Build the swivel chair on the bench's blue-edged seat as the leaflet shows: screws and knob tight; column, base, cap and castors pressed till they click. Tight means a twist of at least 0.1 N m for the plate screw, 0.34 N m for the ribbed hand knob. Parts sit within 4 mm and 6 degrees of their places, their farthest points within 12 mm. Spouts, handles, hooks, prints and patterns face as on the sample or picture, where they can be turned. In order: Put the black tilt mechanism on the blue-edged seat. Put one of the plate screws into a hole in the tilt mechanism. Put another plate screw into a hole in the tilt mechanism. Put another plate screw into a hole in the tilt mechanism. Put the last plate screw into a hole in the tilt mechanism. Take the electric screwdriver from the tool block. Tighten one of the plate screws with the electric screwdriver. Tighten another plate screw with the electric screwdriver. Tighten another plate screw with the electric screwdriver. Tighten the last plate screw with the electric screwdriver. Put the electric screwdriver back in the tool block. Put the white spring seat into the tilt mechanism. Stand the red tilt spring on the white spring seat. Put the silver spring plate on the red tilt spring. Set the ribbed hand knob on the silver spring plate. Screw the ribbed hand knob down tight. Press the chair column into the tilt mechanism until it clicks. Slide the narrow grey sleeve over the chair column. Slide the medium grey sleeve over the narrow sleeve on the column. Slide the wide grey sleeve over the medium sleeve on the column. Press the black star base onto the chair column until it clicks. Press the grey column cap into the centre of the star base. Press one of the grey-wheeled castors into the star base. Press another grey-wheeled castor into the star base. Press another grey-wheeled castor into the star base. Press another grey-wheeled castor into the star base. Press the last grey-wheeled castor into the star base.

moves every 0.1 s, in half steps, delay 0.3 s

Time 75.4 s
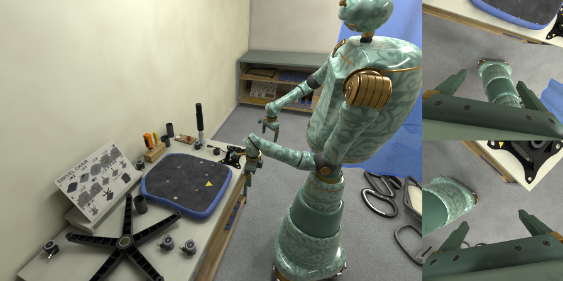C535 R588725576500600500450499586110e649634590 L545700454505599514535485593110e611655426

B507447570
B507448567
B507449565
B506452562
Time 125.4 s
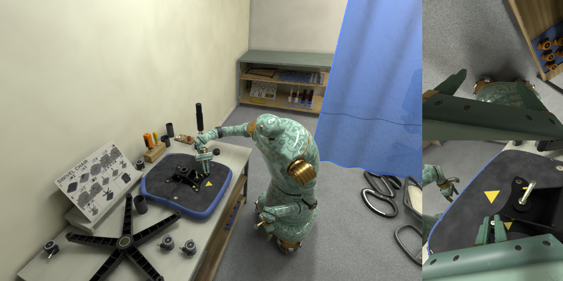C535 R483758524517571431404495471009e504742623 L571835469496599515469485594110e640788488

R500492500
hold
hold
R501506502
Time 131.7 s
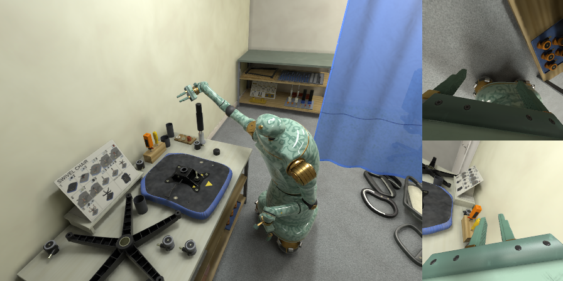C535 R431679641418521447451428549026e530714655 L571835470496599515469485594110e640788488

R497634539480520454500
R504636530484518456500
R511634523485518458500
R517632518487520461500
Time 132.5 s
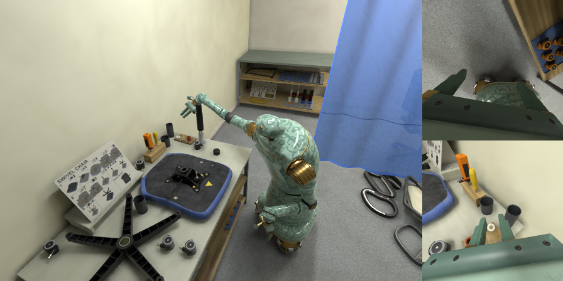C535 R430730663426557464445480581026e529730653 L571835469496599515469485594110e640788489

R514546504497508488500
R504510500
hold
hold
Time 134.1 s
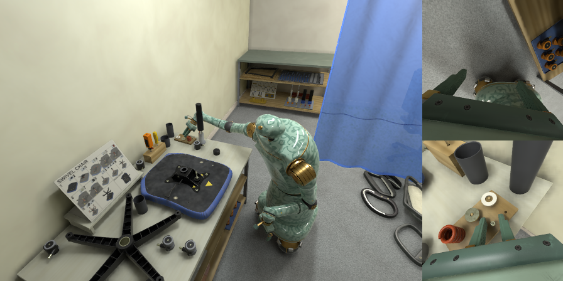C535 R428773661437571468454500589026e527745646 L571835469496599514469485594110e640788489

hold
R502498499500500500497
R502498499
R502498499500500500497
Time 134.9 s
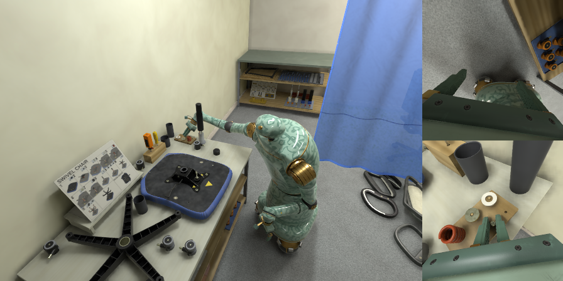C535 R428773661437571468454500589014e527745647 L571835469496599515469485594110e640788489

hold
hold
R500486500
R502470499
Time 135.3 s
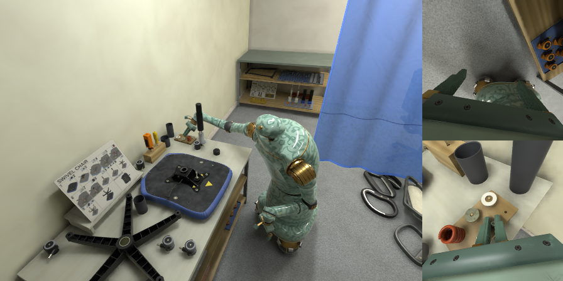C535 R428773662437571468454500589010e527745646 L571835469496599515469485594110e640788489

R503452501
R503448501
R500464500
hold
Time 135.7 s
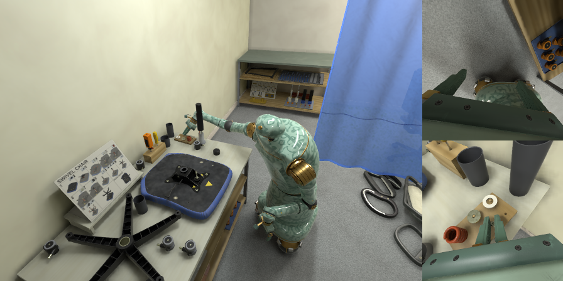C535 R429769661437571468454500589010e527744647 L571835469496599515469485594110e640788489

R500498500
hold
R500488500
R494446497499504498500
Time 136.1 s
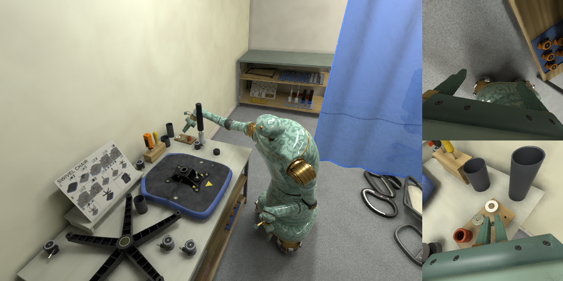C535 R428763662437571468454500589010e526740648 L571835469496599515469485594110e640788489

R488400495498508497500
R493374492499510498500
R500372493499510498500
R509374492500512500500
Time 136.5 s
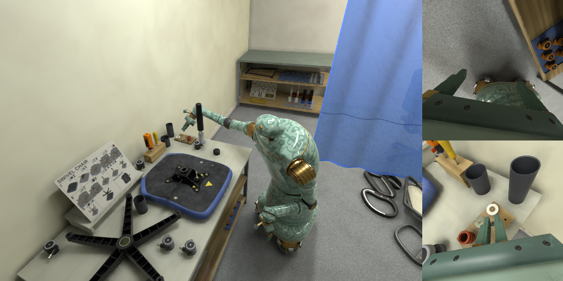C535 R427756661437571469456501590010e526738649 L571835469496599514469485594110e640789489

R516372491498512501500
R522374487497510502500
R528376484498510504500
R530380476500508504500
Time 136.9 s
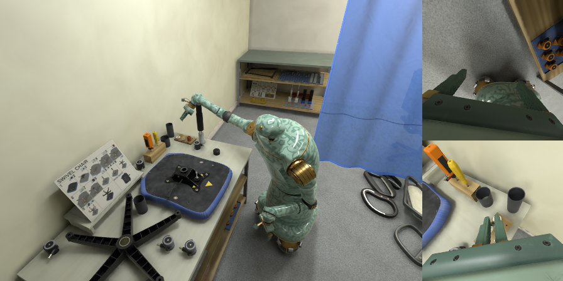C535 R428729659435572474464501593010e523724650 L571835469496599514469485594110e640788489

R529384462504504502500
R516400437504500500500
R501422411505502497500
R486458392504506495500
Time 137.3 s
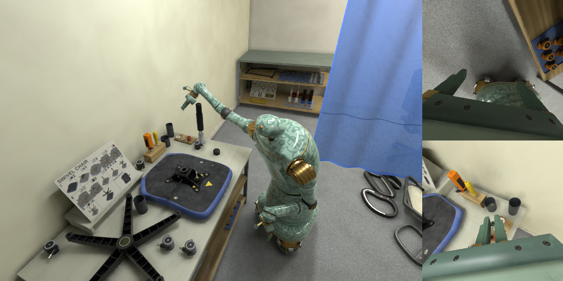C535 R433703655433571478470501595010e520715648 L571835469496599514469485594110e640788489

R478490383500508496500
R476514380497510495500
R480524379494510494500
R487530378495510496500
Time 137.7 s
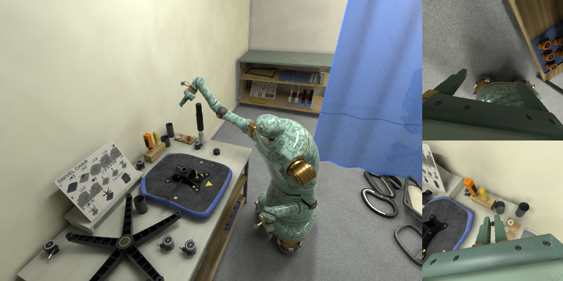C535 R433690636434573483473498596010e511709640 L571835469496599514469485594110e640788489

R492534380494510497500
R496538379494508497500
R500540377495506499500
R506540380495506499500
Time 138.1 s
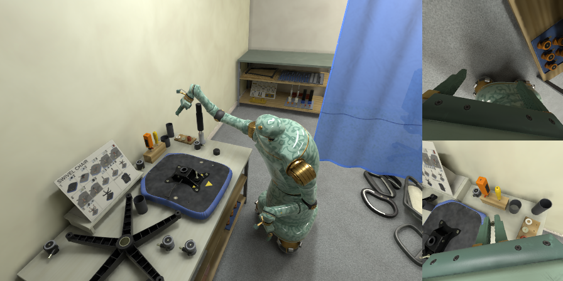C535 R429695610435575487481501598010e506711635 L571835469496599514469485594110e640788489

R511538380495506499500e474518455
R514538381496504500500e473518451
R516540381494504501500e474518448
R519542382
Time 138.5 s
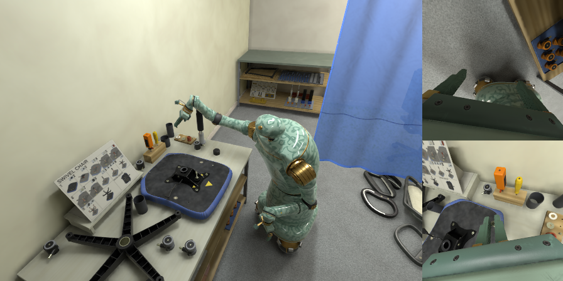C535 R430704584435575488487505599010e501715628 L571835469496599514469485594110e640788489

R524540382497502502500
R526538383495502503500
R529538383495500503500
R533540386498500504500
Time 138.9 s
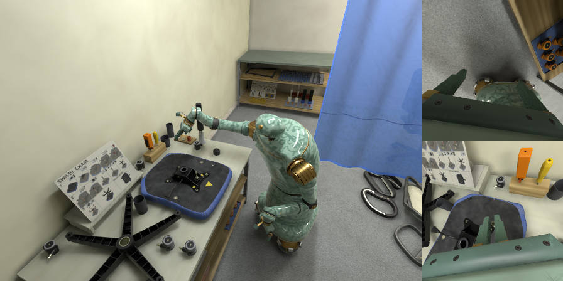C535 R433713559434574487490508599010e496718617 L571835469496599514469485594110e640788488

R535542386
R539544389500498504500e488522421
R543546391500496504500e494526418
R549550395503496505500
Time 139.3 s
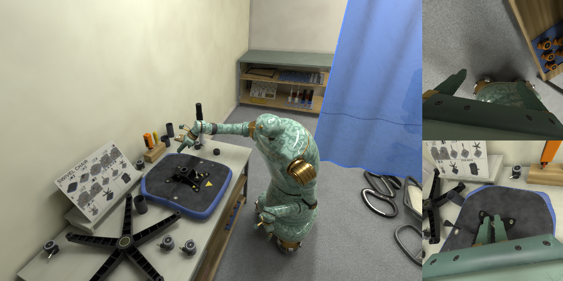C535 R440722534432572487491510599010e491721603 L571835469496599514469485594110e640788488

R553554401505498504500
R561562411507498505500
R566570422509498504500
R571576435512498505500
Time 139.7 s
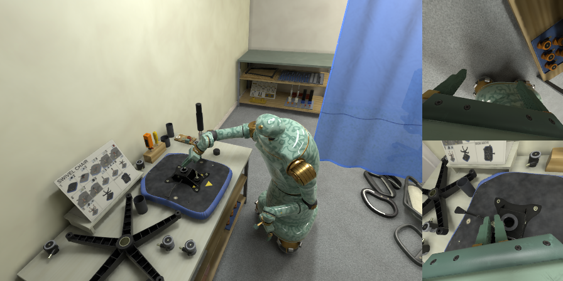C535 R450732511430570487489508599010e490725585 L571835469496599514469485594110e640788488

R570576450512500505500
R547548473508500502500
R517516493
hold
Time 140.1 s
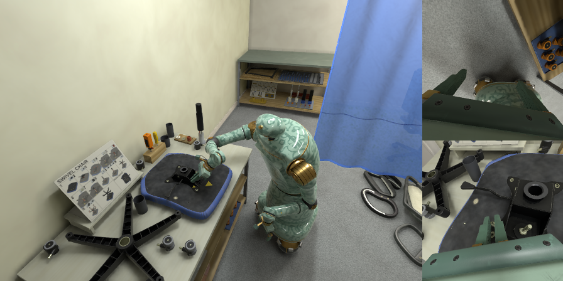C535 R464748495427568491488500599010e493730570 L571835469496599514469485594110e640788488

hold
hold
hold
hold
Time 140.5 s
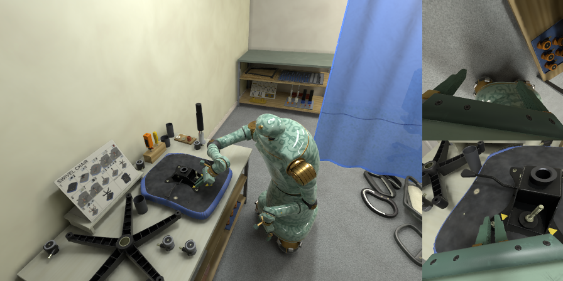C535 R468752493427568493488497599010e494733566 L571835469496599515469485594110e640788488

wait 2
R489508502
R478518501501500502500
R480522502
R491518501
R498508501501500502500
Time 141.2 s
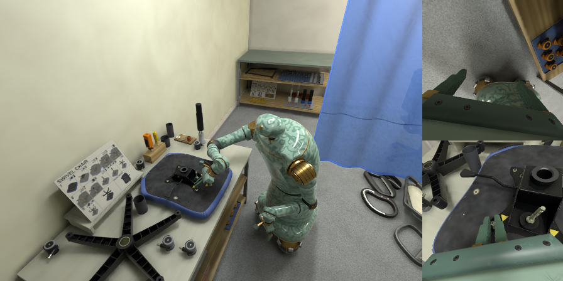C535 R466753493427568493488497599010e494733566 L571835469496599515469485594110e640788488

R500502500
hold
hold
R500502500
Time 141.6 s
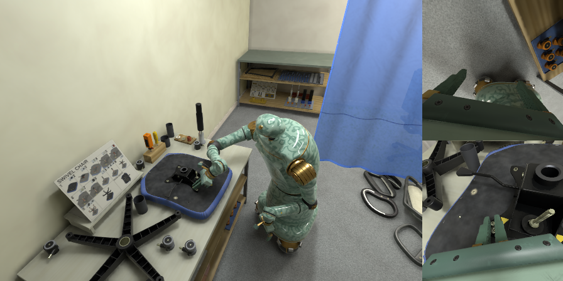C535 R464756493426567494488496599010e495735567 L571835469496599515469485594110e640788488

R500506500
R500510500
R500516500
R500500500
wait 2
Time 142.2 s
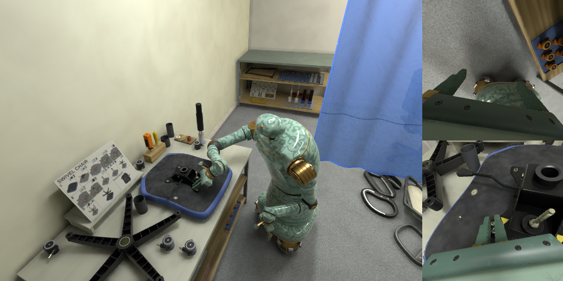C535 R464756493426567494488496599010e495736567 L571835469496599514469485594110e640788488

hold
hold
hold
R500484500
R500472500
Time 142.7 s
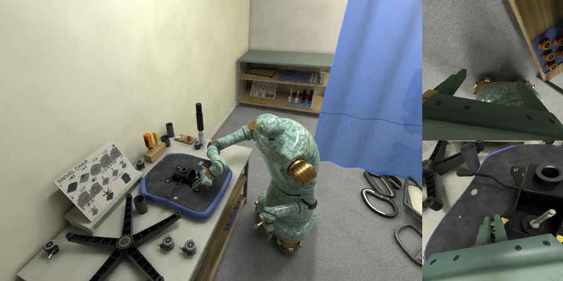C535 R464756493426567494488496599010e495736567 L571835469496599515469485594110e640788488

R500474500
hold
hold
hold
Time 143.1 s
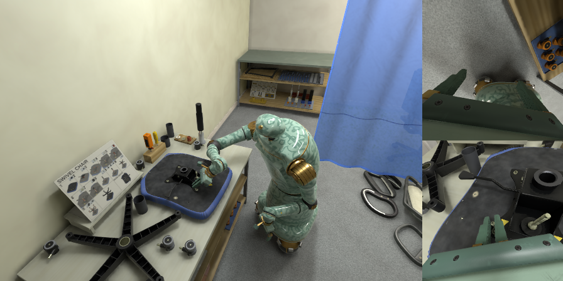C535 R464753493426567494488496599010e494734566 L571835469496599515469485594110e640788488

R512506500500500496500
R519512501500500493500
R516514500500500493500
R507512500
R503508501501500497500
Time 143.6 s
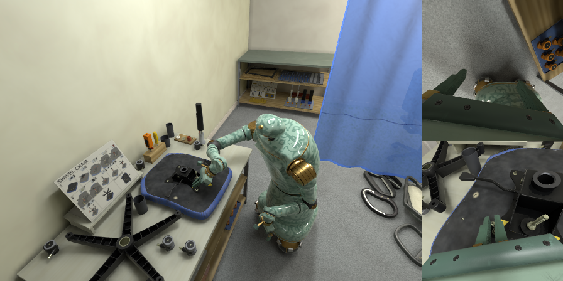C535 R464753493427568494488496599010e494734566 L571835469496599515469485594110e640788488

hold
hold
hold
R503500501
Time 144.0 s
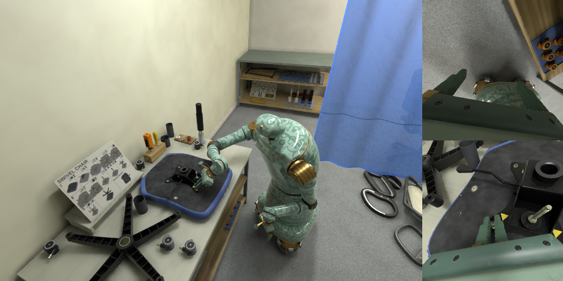C535 R466756493430571494488496599010e495735566 L571835469496599515469485594110e640788488

R502504499
R502508499
R502508499
R503508501
R501508502
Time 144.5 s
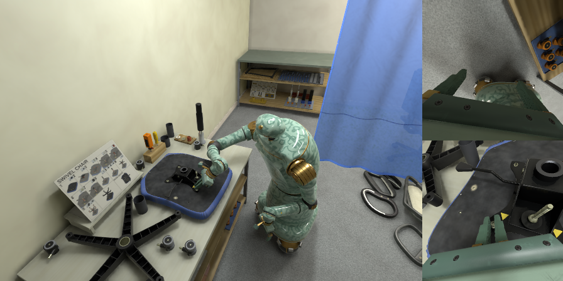C535 R466757493430571494488496599010e495735566 L571835469496599515469485594110e640788488

R500498500
hold
hold
hold
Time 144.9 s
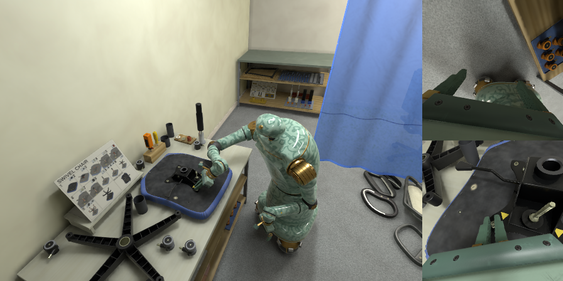C535 R467757493429570494488497599010e495736566 L571835469496599515469485594110e640788488

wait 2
R503484501
R504470502
R503476501
R501490502
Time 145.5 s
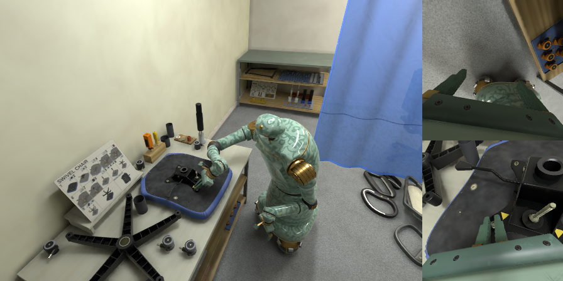C535 R466757493430571494488496599010e495736566 L571835469496599515469485594110e640788488

hold
hold
R502506499
R502514499501500502500
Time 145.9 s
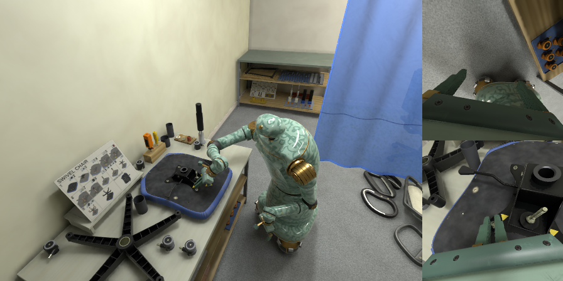C535 R467753493430571494488496599010e495734565 L571835469496599515469485594110e640788488

R503512501
hold
hold
hold
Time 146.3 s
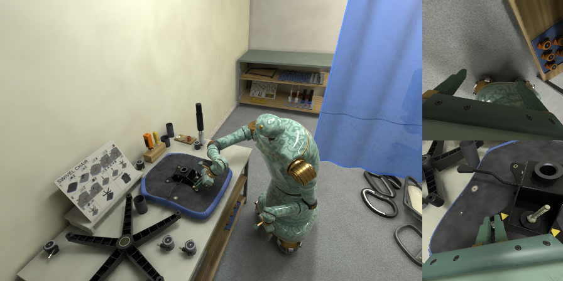C535 R467755493430571494488496599010e495735565 L571835469496599515469485594110e640788488

R500502500
R499504498
R499508498
R500510500
R501510502
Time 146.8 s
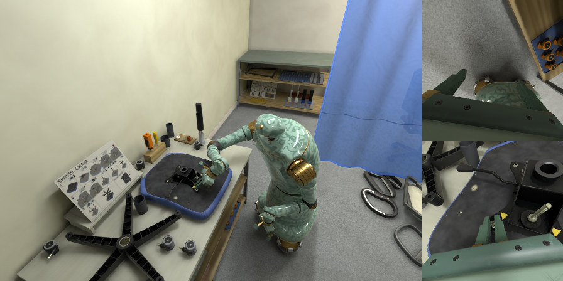C535 R467756493429571494488496599010e495735565 L571835469496599515469485594110e640788488

R500498500
hold
hold
R503498501
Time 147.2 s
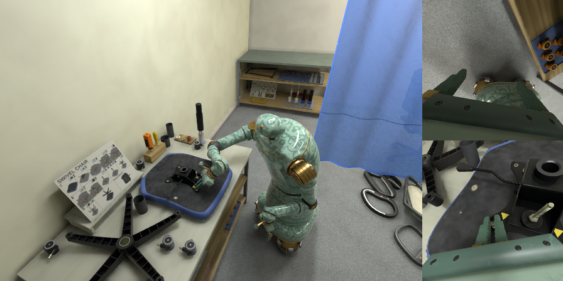C535 R467757493429570494488496599010e495736566 L571835469496599515469485594110e640788488

hold
hold
R502484503
R502470503
R504474502
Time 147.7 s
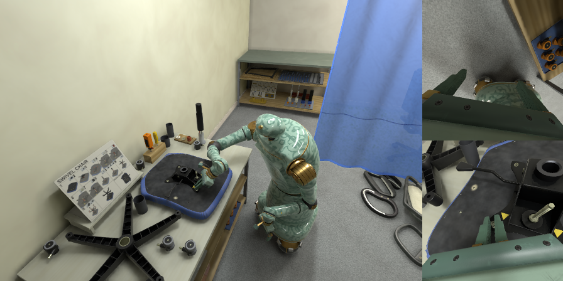C535 R467757493429571494488496599010e495736565 L571835469496599515469485594110e640788488

R503490501
hold
hold
R500506500498500501500
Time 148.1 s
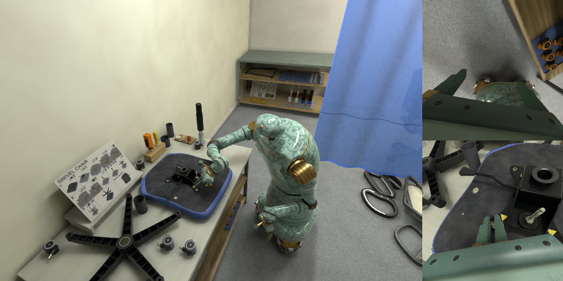C535 R467752493429571494488496599010e494733565 L571835469496599515469485594110e640788488

R497514499497500502500
R498516501
R498512501
hold
hold
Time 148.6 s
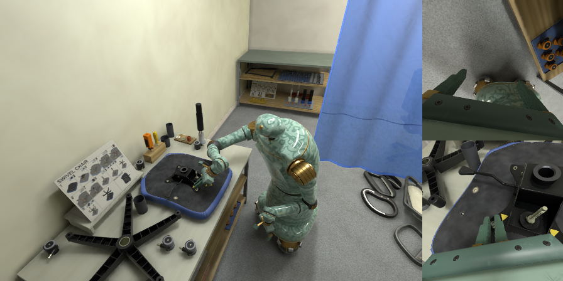C535 R467754493429570493488497599010e495735566 L571835469496599515469485594110e640788488

hold
R501500502
R500504500
R502508499
R502508499
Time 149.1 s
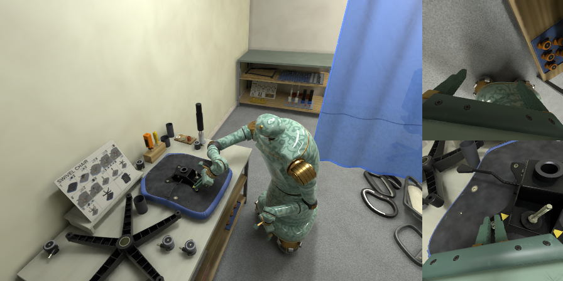C535 R466756493429570493488497599010e495736566 L571835469496599515469485594110e640788488

R500508500
R500510500
R500500500
hold
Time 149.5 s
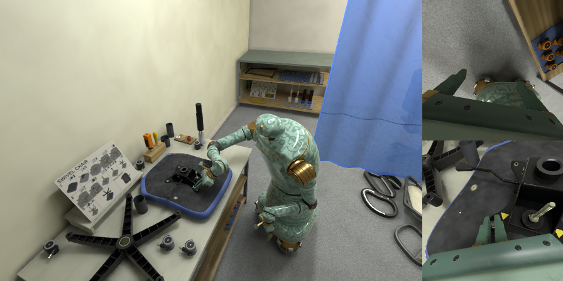C535 R466757493429570493488497599010e495737566 L571835469496599515469485594110e640788488

hold
hold
hold
hold
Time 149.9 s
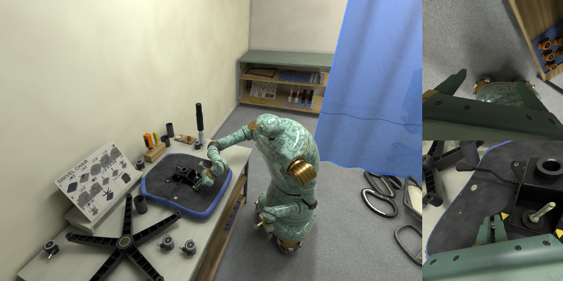C535 R466757493429570493488497599010e495737566 L571835469496599515469485594110e640788488

R501484502
R501470502
R501474502
hold
R500498500
hold
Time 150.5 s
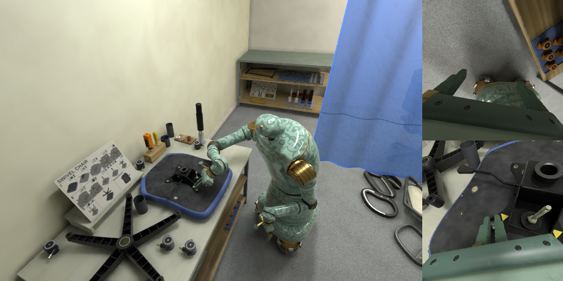C535 R466754493429570493488497599010e495735566 L571835469496599515469485594110e640788488

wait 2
R504508500
R504516500
R504512500
hold
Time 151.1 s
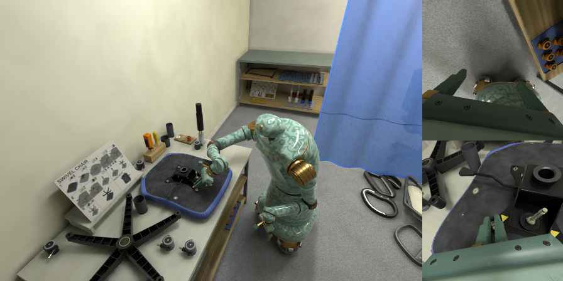C535 R466753493429570493488497599010e495734566 L571835469496599515469485594110e640788488

hold
hold
R500502500
R499506498
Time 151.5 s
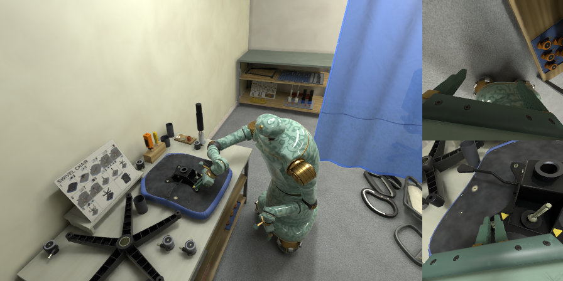C535 R467756493429570493488497599010e495736566 L571835469496599515469485594110e640788488

R499508498
R500508500
R501510502
R500500500
hold
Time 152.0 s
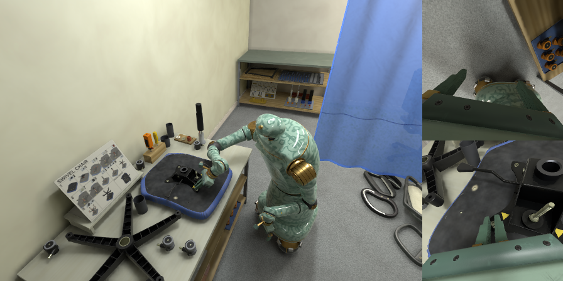C535 R467757493429570493488497599010e495736566 L571835469496599515469485594110e640788488

hold
hold
hold
hold
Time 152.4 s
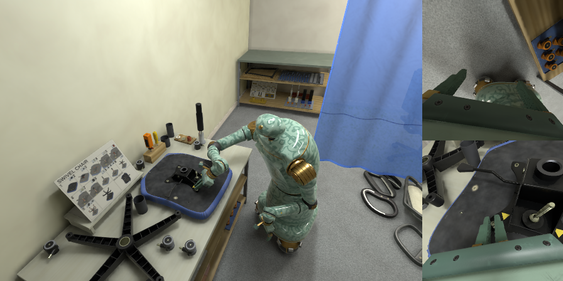C535 R467757492429570493488497599010e495736566 L571835469496599515469485594110e640788488

R504482502
R504468502
R503474501
hold
hold
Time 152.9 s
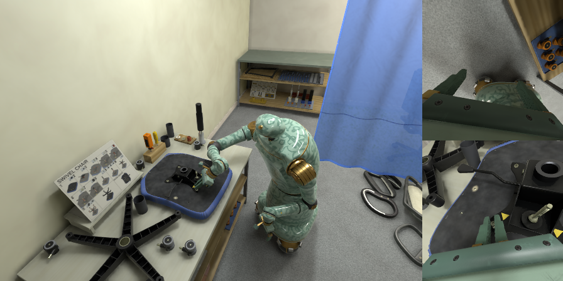C535 R467755493429570493488497599010e495736566 L571835469496599515469485594110e640788488

hold
R497506502
R495514503
R495516503
R498514501
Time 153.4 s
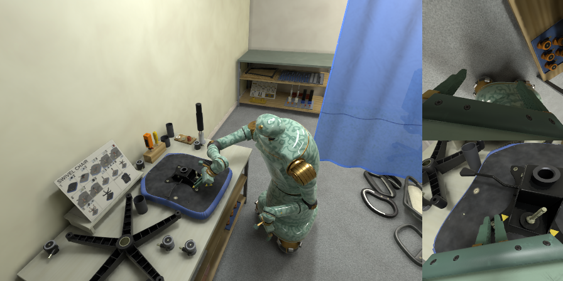C535 R467753493429570493488497599010e495734565 L571835469496599515469485594110e640788488

hold
R501502502
hold
hold
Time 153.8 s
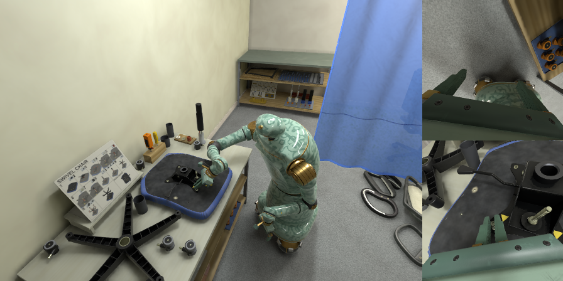C535 R466756493429570493488497599010e495736566 L571835469496599515469485594110e640788488

hold
R500502500
R499506498
R499508498
R502508499
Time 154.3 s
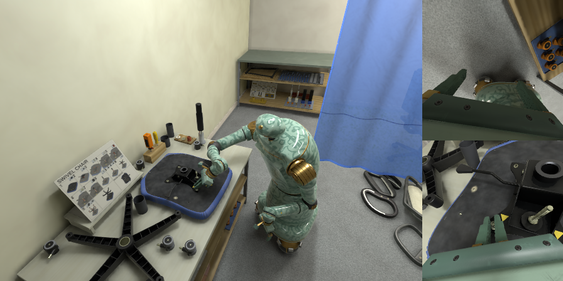C535 R466756493429570493488497599010e495736566 L571835469496599515469485594110e640788488

R503508501
R500500500
R500498500
hold
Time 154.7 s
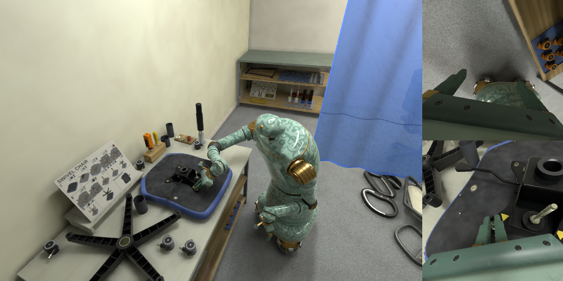C535 R466758493429570493488497599010e495737566 L571835469496599515469485594110e640788488

hold
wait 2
R500494500
R502482499
R502472499
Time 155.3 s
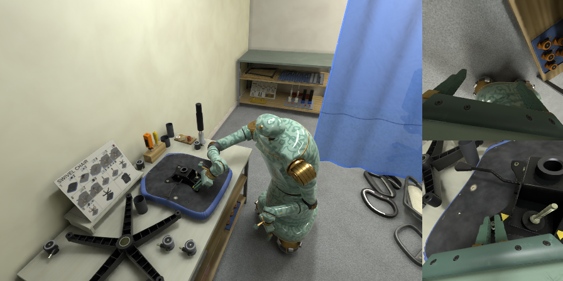C535 R466758493429570493488497599010e495737566 L571835469496599515469485594110e640788488

R502478499
hold
R500498500
hold
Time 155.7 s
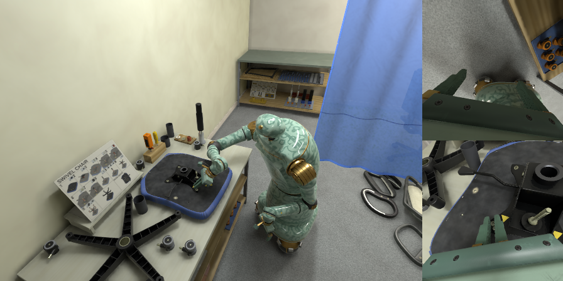C535 R466754493429570493488497599010e495736566 L571835469496599515469485594110e640788488

R503498501501500502500
R504506502499500503500
R502514503498500504500
hold
hold
